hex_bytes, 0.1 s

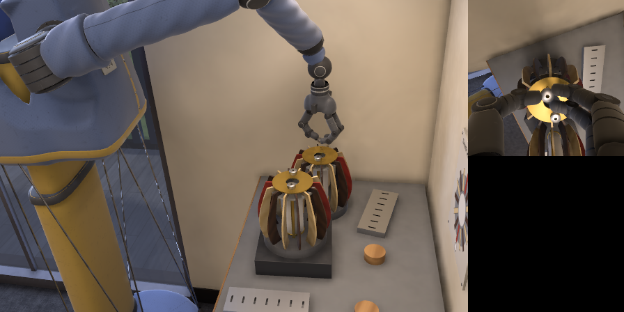R 219 821 1459, 0 100 -1, 82 0 -58, 13, tips 0 -18 158, 15 18 160, -15 17 160. Base. Camera 1071, -5 51 86, 100 10 0

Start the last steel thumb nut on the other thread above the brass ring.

7F97FD803800800800FFF800800800800800800800800800800801803
